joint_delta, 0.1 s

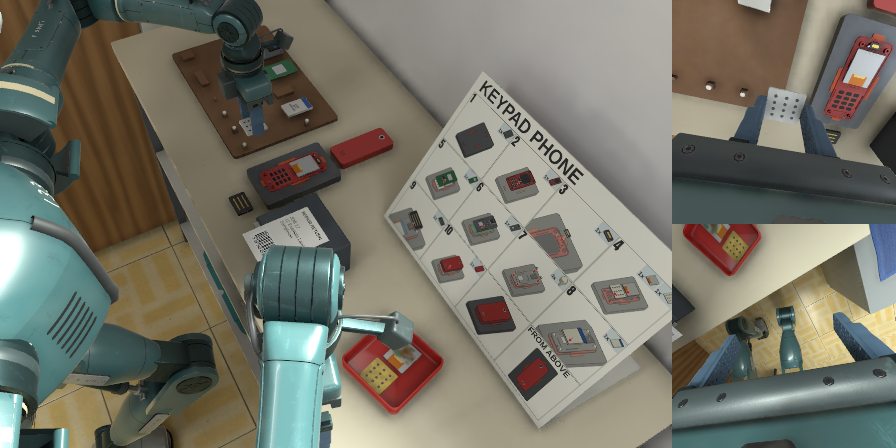R joints 94 45 -63 114 -74 115 -106, 374 -182 220, 0 0 -100, 0 -100 0, 110. L joints 88 82 -84 115 91 -94 50, 374 386 80, 0 0 -100, 29 -96 0, 41. Torso joints 254. Base. Camera 348 -430 841, 13 58 -80, 98 -21 0

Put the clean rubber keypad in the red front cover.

R501500499499501500500500 L522419476502502506583487
